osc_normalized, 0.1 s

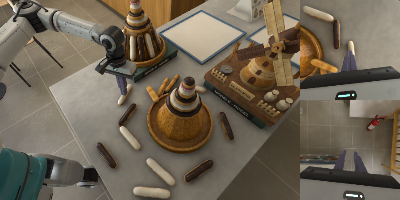R 503 -364 314, 13 -22 -97, -87 -50 0, 32. L 393 402 48, -4 -10 -99, -91 40 0, 0. Base. Camera 514 -5 608, -1 54 -84, 100 -5 -5

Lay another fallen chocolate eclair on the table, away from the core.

[0.000, 0.000, 0.000, 0.000, 0.000, 0.000, 0.50, 0.001, 0.000, 0.042, 0.000, 0.000, 0.000, 1.00, 0.000, 0.000, 0.000]
